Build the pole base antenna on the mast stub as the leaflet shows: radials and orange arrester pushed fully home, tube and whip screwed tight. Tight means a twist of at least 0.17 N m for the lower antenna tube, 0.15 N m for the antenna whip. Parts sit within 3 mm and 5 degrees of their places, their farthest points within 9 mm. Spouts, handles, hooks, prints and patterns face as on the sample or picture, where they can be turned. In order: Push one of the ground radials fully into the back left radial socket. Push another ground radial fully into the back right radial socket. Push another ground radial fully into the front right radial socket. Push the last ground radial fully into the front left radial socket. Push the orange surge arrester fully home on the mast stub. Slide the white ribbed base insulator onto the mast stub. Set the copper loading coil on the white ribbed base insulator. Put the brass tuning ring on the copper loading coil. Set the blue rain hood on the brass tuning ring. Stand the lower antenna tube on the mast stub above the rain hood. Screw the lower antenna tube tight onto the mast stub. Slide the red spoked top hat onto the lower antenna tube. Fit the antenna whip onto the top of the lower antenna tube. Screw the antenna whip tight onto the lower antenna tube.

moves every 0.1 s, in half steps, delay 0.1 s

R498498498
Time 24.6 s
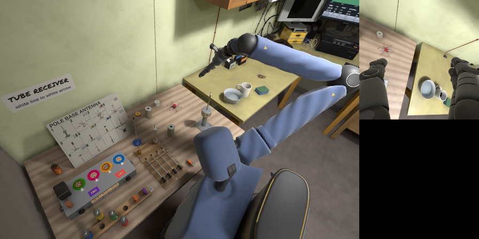C548 R559657504475575561559461571152t500408677i515590678m485590678e678611410

B497499500
B488495500
B476490500
B465485500
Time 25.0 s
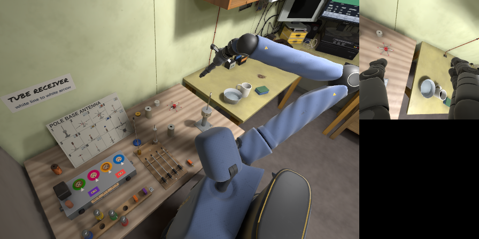C548 R562658504476575561558461571152t500408677i515590678m485590678e681610409

B456481500
R502496496 B449478500
B445477499
B443476499
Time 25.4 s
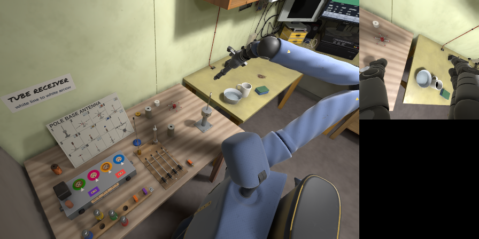C548 R584657499475575561559461571152t500408677i515590678m485590678e701611405

B443476499
B445477499
B452480500
B461483500
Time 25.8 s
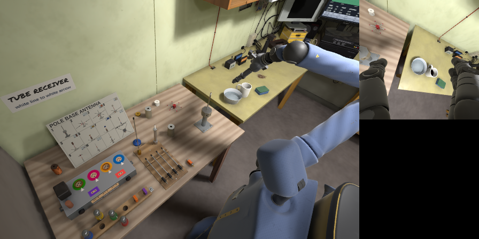C548 R611657492475575561559461571152t500408677i515590678m485590678e726610399

B472488499
B483493499
hold
hold
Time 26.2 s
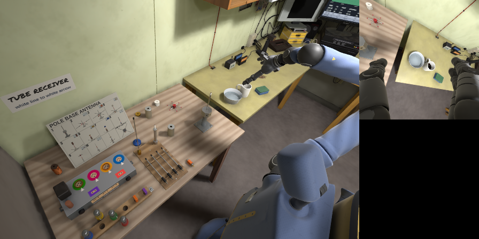C548 R622657490475575561559462571152t500408677i515590678m485590678e740610395

hold
hold
hold
hold
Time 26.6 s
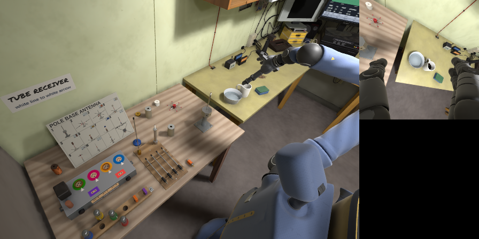C548 R621657490475575561559461571152t500408677i515590678m485590678e741610395

hold
hold
R498496498
R500490498e504500504
R500482498e504492504
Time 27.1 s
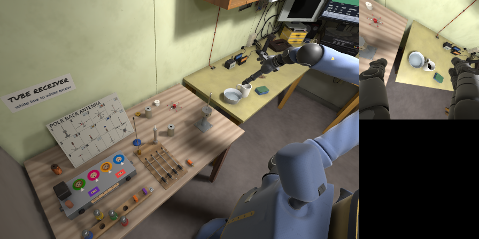C548 R621657490475575561559461571152t500408677i515590678m485590678e740610395

R500476496e504486504
R498472496e504480506
R498466498e504474506
R498460498e504468504
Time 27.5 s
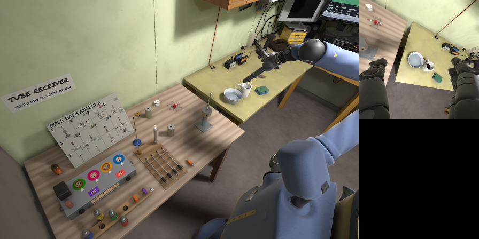C548 R621653490475575561559461571152t500408677i515590678m485590678e740606395

R500454498e504464502
R500448498e504462502
R498446498e502462502
R498450496e502464502
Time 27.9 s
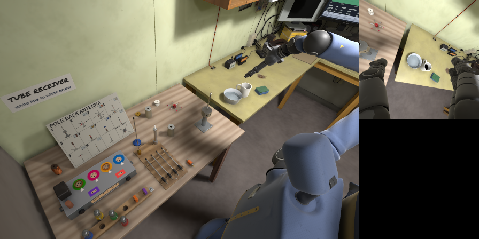C548 R621643490475575561559461571152t500408677i515590678m485590678e740597395

R498458496e504468504
R500460498e506468506
R500456498e506466504
R498454498e504464504
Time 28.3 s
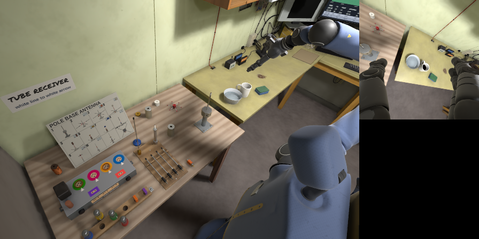C548 R621634490475575561559461571152t500408677i515590678m485590678e740588395

R498456496e504466504
R498458496e504468504
R500458498e504468504
R500458498e506468506
